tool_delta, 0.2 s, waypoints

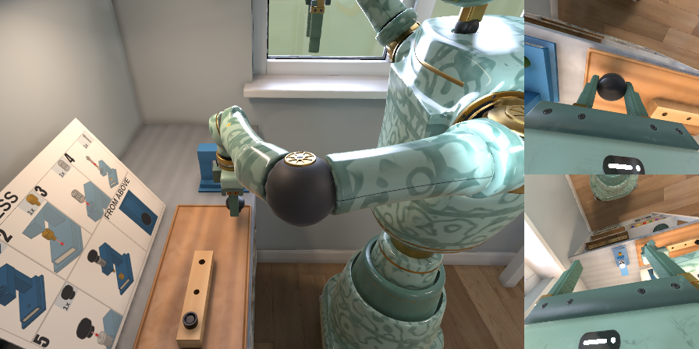R 110 182 721, 0 100 0, -7 0 -100, 110. L -63 527 565, -1 100 -1, 2 -1 -100, 44. Base. Camera 589, 0 61 79, 100 -1 0

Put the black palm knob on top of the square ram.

R500499500 L498466454500500494490 B500500500
